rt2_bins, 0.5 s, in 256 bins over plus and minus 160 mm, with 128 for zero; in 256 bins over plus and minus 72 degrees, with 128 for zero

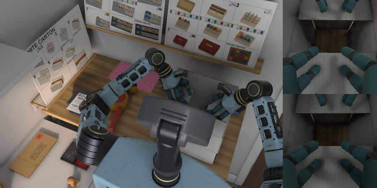R 521 1 1093, -4 61 -79, 100 7 0, 36, tips 19 -26 131, 19 26 131, -19 27 131, -19 -24 131. L 526 128 1093, 4 -61 -79, -100 -6 0, 36, tips 19 26 131, 19 -26 131, -19 -25 131, -19 27 131. Base. Camera -261 -110 1993, 59 33 -74, 48 -88 -1

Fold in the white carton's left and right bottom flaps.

0 123 106 78 89 126 129 173 128 128 128 128 128 128 128 128 128 128 127 128 133 150 78 167 131 128 172 128 128 128 128 128 128 128 127 128 128 128 128 128 128 128
